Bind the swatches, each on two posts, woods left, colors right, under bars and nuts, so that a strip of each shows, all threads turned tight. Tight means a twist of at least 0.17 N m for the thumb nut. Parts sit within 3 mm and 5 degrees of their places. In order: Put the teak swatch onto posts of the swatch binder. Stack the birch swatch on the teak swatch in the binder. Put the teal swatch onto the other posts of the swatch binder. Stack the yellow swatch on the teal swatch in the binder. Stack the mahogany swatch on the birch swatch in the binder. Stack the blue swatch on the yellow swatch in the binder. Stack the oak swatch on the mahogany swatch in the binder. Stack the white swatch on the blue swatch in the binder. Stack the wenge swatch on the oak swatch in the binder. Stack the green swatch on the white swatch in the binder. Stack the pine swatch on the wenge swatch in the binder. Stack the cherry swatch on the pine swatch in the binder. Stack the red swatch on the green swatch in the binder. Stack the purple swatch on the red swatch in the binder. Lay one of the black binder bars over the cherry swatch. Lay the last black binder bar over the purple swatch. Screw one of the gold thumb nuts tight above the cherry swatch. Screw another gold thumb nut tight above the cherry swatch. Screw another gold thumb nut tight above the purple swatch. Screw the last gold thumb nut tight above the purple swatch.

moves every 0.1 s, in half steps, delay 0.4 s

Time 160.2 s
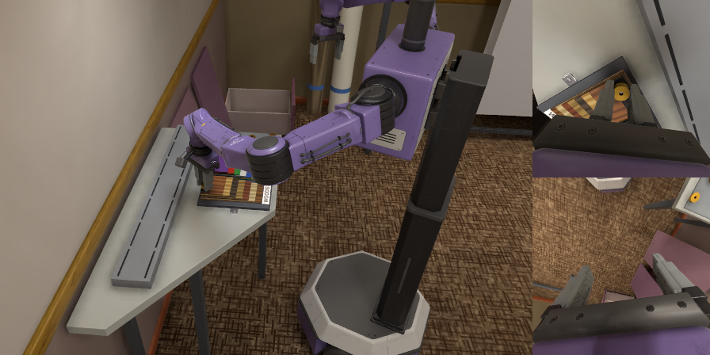C539 R556674636500600500409500458094e637617659 L456723510500600500436500577024e503647443

L502502500500646500500
L502502500500642500500
L502502500500626500500
L502502500500598500510e502510500
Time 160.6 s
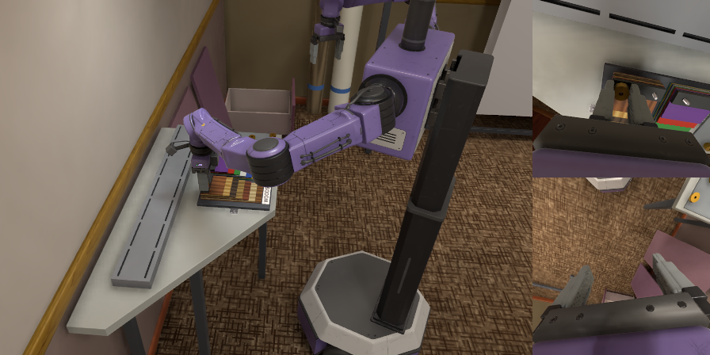C539 R556674636500600500409500458094e637617659 L456723510500600500515500599024e503648444

L502502500500534500509
L502502500500470500500
L500500500500410502500
L500498500500378502500e500494498
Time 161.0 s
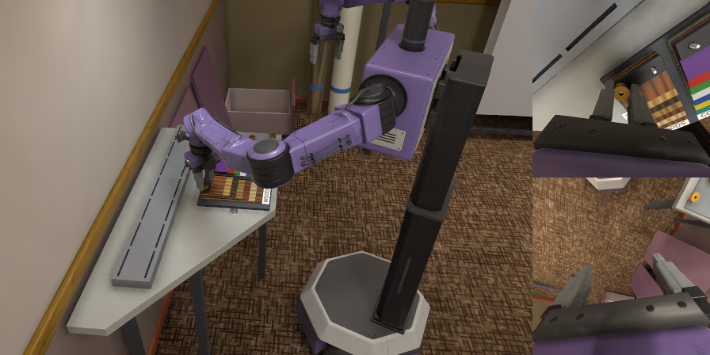C539 R556674636500600500409500458094e637617659 L456723510501600500581499559024e504649443

L500500500500360500500
L500498500500356500500
L500500500500354500500e498494502
L500500500500356500500
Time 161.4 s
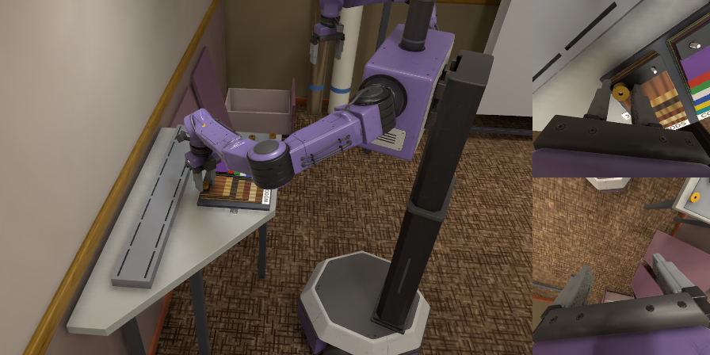C539 R556674636500600500409500458094e637617659 L456723510500600500570500572033e504650443

L500500500500356500500
L500500500500354500500e498494502
L500500500500354500500
L500500500500354500500
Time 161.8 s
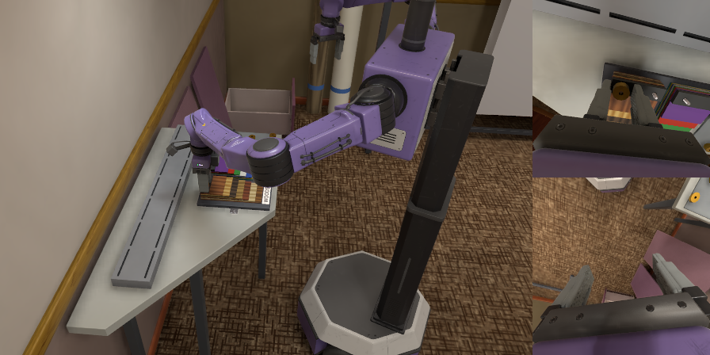C539 R556674636500600500409500458094e637617659 L456723510500600500494500600033e504649443

L500498500500354500500e498494502
L500500500500354500500
L500500500500354500500
L500500500500356500500e498494502
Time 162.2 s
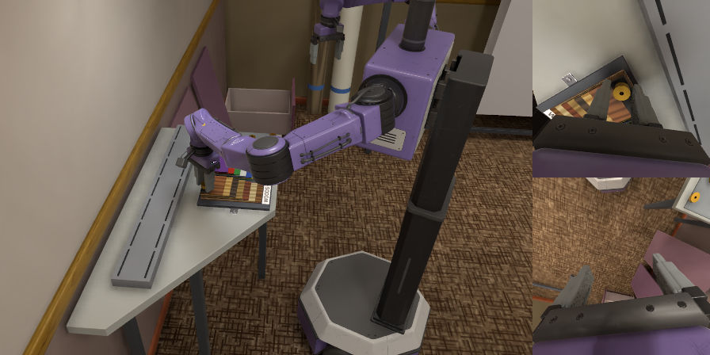C539 R556674636500600500409500458094e637617659 L456723510500600500421500562033e503648444

L500500500500356500500
L500500500500356500500
L500500500500354500500e500496500
L500500500500354500500
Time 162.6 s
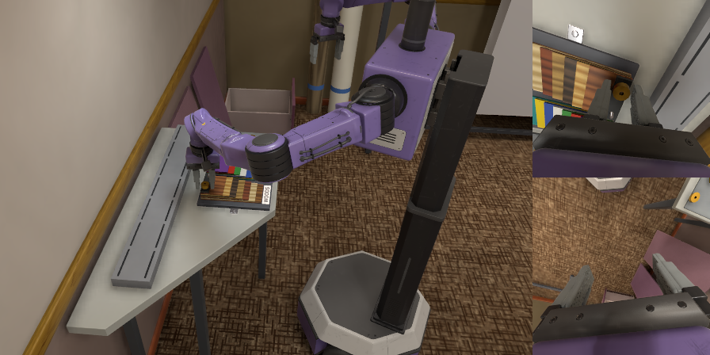C539 R556674636500600500409500458094e637617659 L456723510500600500402500482033e503646444

L500500500502354500500
L500500500500354500500
L500498500500354500500e498492502
L500498500500354500500
